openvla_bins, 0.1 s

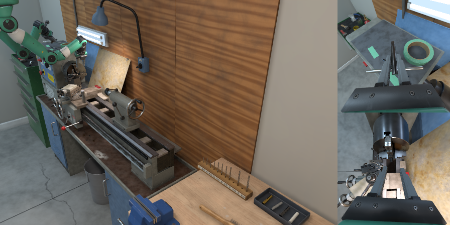R -673 -361 2077, -27 55 79, 83 -28 48, 37. L -958 -598 2261, 3 21 98, 100 4 -4, 15. Base. Camera 919, 0 -89 -45

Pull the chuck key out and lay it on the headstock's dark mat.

125 132 133 126 126 127 105 121 122 146 127 122 124 0 128 128 128
